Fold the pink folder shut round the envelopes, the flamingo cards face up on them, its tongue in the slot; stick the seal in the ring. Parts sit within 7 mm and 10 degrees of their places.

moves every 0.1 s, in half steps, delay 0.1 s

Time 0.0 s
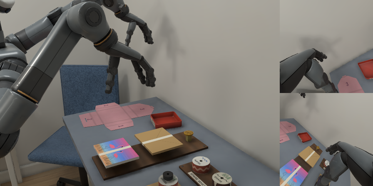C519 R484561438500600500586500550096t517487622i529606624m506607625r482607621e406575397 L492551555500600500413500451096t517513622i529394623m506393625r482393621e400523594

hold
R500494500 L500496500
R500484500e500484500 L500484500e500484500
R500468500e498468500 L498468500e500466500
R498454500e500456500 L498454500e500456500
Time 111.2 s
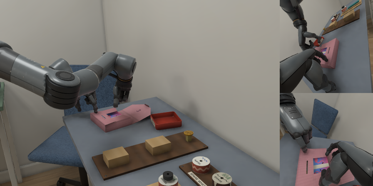C519 R465614532473595485509518598028t517517609i527578612m506544575r487540567e438562436 L431620544508600505406506533049t517498623i528409625m506456575r487460567e330580601

R498510492490524496500t500501499i500502500
R498508492492524496500i500499500
R498508494492524498500
R498510496490524498500
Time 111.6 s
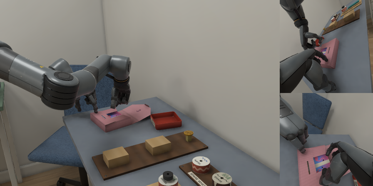C519 R464616531472594484529525592025t517519607i527576610m506544575r487540567e437562433 L431620544508600505406506533049t517498623i528409625m506456575r487460567e330580601

R498512496490524498500
R500510496490524498500e502496500
R500512498490524498500
R502510500490524496500
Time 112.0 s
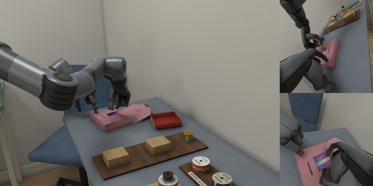C519 R464618530469593482545531584024t517519607i526574609m506544575r487540567e437562434 L431620544508600505406506533049t517498623i528409625m506456575r487460567e330580601

R500512500490524496500 Li500499500
R500510500492522498500
R500508502496514498500
R502504500
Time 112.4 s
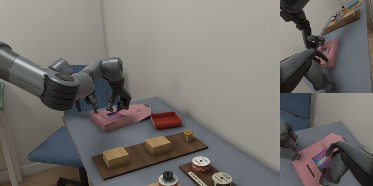C519 R464620530468593481559536573024t517519607i526574609m506544575r487540567e437563435 L431620544508600505406506533049t517498623i528409625m506456575r487460567e330580601

hold
hold
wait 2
R500512502
R498522506498500502500
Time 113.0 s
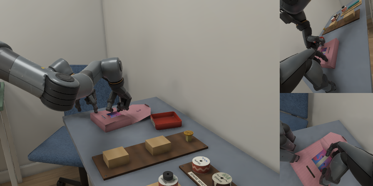C519 R464621530468593481560535572024t517519607i526574609m506544575r487540567e437563435 L431620544508600505406506533049t517498623i528409625m506456575r487460567e330580601

R492520514
R491510520500500500500
R489504520
R490502514
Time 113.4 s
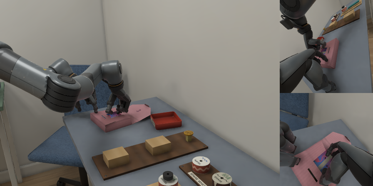C519 R462624533467592480560536572024t517519607i526574609m506544575r487540567e437566438 L431620544508600505406506533049t517498623i528409625m506456575r487460567e330580601

R500502500 Li500500499
R511500484i500500499
R523500463
R530500449
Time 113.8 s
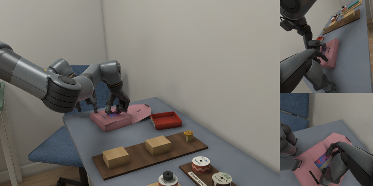C519 R463624531468593480560536572024t517519607i526574609m506544575r487540567e437565436 L431620544508600504406506533049t517498623i528408624m506456575r487460567e330580601

R529500455 Li500500501
R521500471
R514500500 Li500500501
R515498526
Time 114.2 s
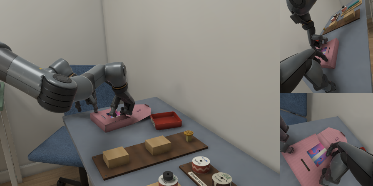C519 R468624524468593481559536572024t517519607i527574608m506544575r487540567e436563432 L431620544508600505406506533049t517498623i528409625m506456575r487460567e330580601

R518500547
R518506555 Li500501500
R511518542
R503526522
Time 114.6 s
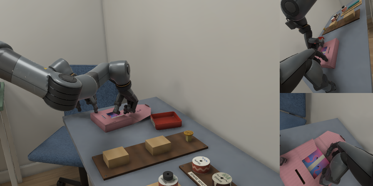C519 R471625533467592480559536572024t517519607i527574608m506544575r487540567e438566442 L431620544508600505406506533049t517498623i528409625m506456575r487460567e330580601

R492522504
R488510494
R486504490
R488502492 Li500501500
